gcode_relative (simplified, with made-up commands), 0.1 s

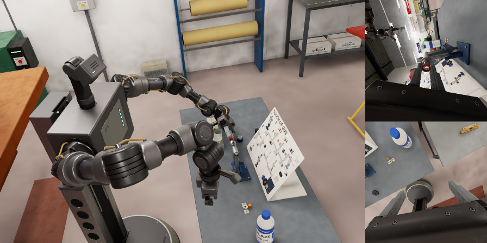R 553 -258 1075, 0 0 -100, 0 -100 0, 110. L 574 294 879, 28 -96 0, 42 12 -90, 21. Base. Camera 681 -961 1967, -21 77 -61, 98 17 -12

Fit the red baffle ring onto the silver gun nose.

T2 G91 G1 X0.8 Y-1.6 Z0.0 A0.0 B0.0 C0.0 S16.6
